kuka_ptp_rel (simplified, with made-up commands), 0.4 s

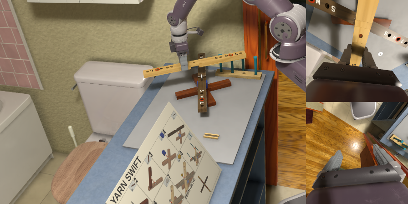R joints -9 -2 16 128 0 38 10, 318 -145 311, 0 0 -100, 0 100 0, 94. L joints 34 46 19 78 0 37 45, 447 450 153, 0 0 -100, -98 19 0, 34. Torso joints 861. Base. Camera -1062 898 1078, 81 -15 -57, -29 -94 -16

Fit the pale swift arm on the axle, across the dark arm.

L: PTP_REL {A1 -2.16, A2 0.61, A3 2.60, A4 1.78, A5 -0.20, A6 -5.21, A7 -7.90}
L: GRIP(0.0)
